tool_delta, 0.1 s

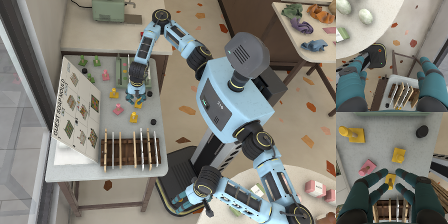R 3 1071 807, 1 100 2, 99 -1 12, 14, tips 19 -15 131, 19 15 131, -19 15 131, -19 -15 131. L 249 982 287, 0 100 0, -93 0 -37, 112, tips 19 66 131, 19 -66 131, -19 -66 131, -19 66 131. Base. Camera 2031, 13 81 57, 99 -16 0

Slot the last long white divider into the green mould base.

R418509496500498500499t500500500i500500500m500501500r500500500 L500500500500500500500 B500500500
